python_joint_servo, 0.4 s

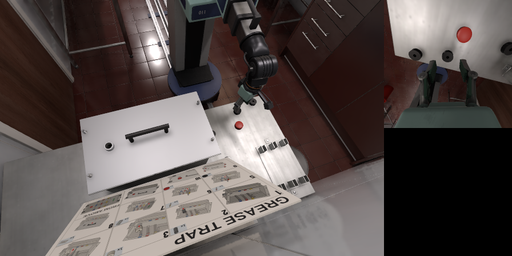R joints 4 84 48 47 0 -84 -24, 600 -40 68, 0 0 -100, 34 -94 0, 52. Torso joints 589. Camera 931 -418 767, -38 19 -91, 32 95 6
arm.servo_j([0.072, 1.463, 0.048, 0.047, -0.001, -1.464, -0.418])
arm.gripper.move(0.052)
torso.move(0.589)

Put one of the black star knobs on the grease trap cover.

arm.servo_j([0.072, 1.395, 0.048, 0.048, -0.001, -1.396, -0.417])
